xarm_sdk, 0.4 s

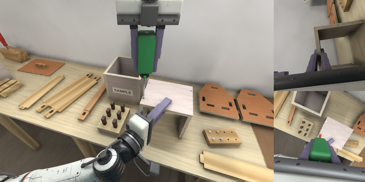R 473 -23 294, 2 0 -100, 0 -100 0, 42. L 454 -103 156, 76 -65 0, 0 0 -100, 12. Base. Head 0 43. Camera 150 1 498, 73 0 -68, 0 -100 0
right.set_servo_cartesian([472.8, -22.6, 294.5, -179.9, -1.0, 0.0])
right.set_gripper_position(278)
left.set_servo_cartesian([454.3, -102.5, 156.0, -90.0, 0.0, -130.4])
left.set_gripper_position(78)
base.move(0.0, 0.0, 0.0)
head.move(0.0, 43.0)

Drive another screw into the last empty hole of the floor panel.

right.set_servo_cartesian([475.1, -23.7, 281.1, -180.1, -0.5, -0.2])
right.set_gripper_position(209)
left.set_servo_cartesian([455.3, -102.6, 145.2, -91.0, -0.2, -130.2])
left.set_gripper_position(0)
base.move(-0.1, -0.1, 0.0)
head.move(0.2, 43.0)
